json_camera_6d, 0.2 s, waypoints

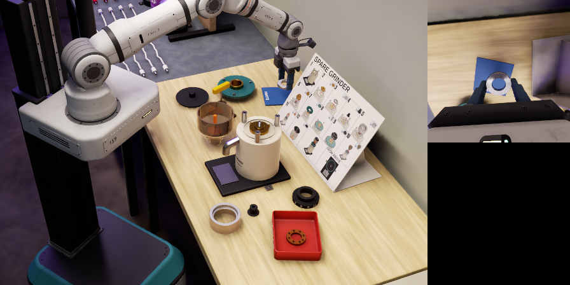R 257 -217 2224, 1 76 64, 36 60 -72, 54. Base. Camera 1343, 0 -76 -64
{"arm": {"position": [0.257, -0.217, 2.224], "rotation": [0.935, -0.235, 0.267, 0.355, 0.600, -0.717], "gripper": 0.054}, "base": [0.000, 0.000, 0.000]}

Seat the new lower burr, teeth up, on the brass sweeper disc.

{"arm": {"position": [0.245, -0.254, 2.185], "rotation": [0.934, -0.233, 0.270, 0.356, 0.601, -0.715], "gripper": 0.044}, "base": [0.000, 0.000, 0.000]}
